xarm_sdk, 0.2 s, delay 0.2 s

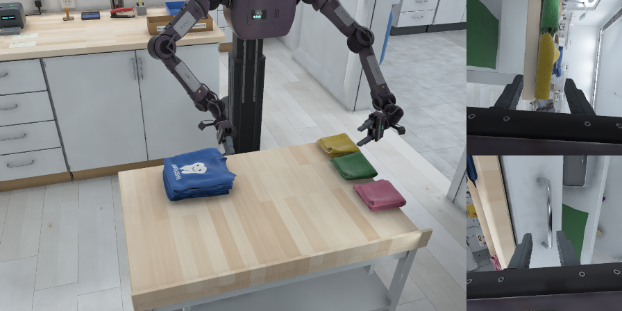R 470 -238 748, 86 3 -51, -50 -5 -86, 35. L 588 259 824, 39 -91 -13, 0 -14 99, 60. Base. Camera 1842 -619 1713, -79 23 -56, 27 96 2
right.set_servo_cartesian([470.0, -238.3, 747.9, -120.4, -1.5, -87.4])
right.set_gripper_position(269)
left.set_servo_cartesian([588.2, 259.4, 824.4, 97.3, -3.3, 22.9])
left.set_gripper_position(463)
base.move(0.0, 0.0, 0.0)

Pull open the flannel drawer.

right.set_servo_cartesian([475.8, -239.4, 734.4, -120.2, -0.2, -89.4])
left.set_servo_cartesian([592.0, 254.4, 812.2, 94.5, -2.1, 22.5])
base.move(0.1, -0.3, 0.0)
